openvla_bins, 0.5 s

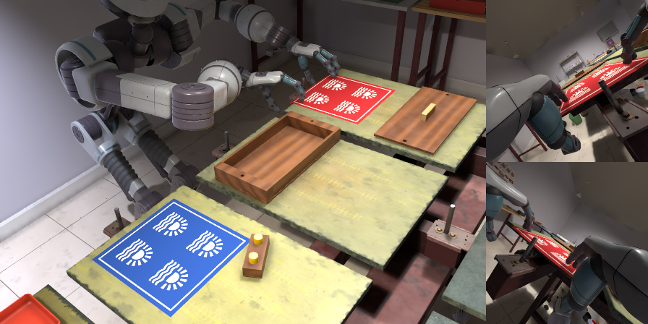R 167 -221 1761, 62 71 34, 75 -39 -53, 90, tips 22 2 153, 30 113 155, 6 113 155. L 314 -337 1901, 51 84 17, -59 20 78, 90, tips 21 -2 153, 30 -113 155, 6 -113 154. Base. Camera 863, -7 -81 -59

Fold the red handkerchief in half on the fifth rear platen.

143 131 118 128 128 128 159 128 133 128 128 122 128 128 121 128 143 132 116 128 128 128 151 128 120 128 128 135 128 128 136 128 128 128 128
